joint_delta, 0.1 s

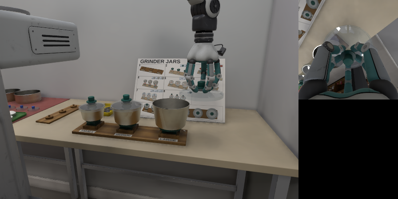R joints 46 40 102 -1 38 143, 434 -389 203, 0 -1 -100, -99 14 0, 35, tips 0 -25 146, 23 -8 146, 15 21 146, -15 21 146, -25 -7 146. Torso joints 834. Base. Camera -237 -368 346, 93 23 -27, 24 -97 -1

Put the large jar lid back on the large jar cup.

R457453560503491541485t500524486i468512477m479471477r520472477l533509478 B500500500
